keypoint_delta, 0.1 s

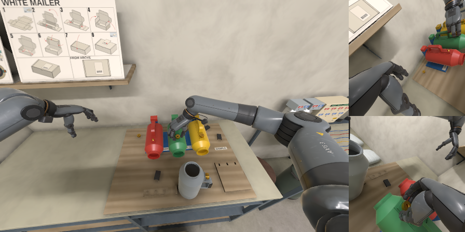R 20 527 425, 0 100 0, -95 0 -31, 29, tips 17 24 124, 26 69 124, 6 70 124, -13 42 61. L -405 386 371, -1 100 0, -35 0 -94, 87, tips 17 5 123, 28 -98 125, 6 -99 125, -17 -99 121. Base. Head -5 41. Camera 723, 0 66 75, 100 0 0

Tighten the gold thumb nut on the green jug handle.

R499500501486499517516500484t500502500i500499500m500498500r500498505 L499500500499501496502501505t500501501i500500500m500500500r500500500 E500500
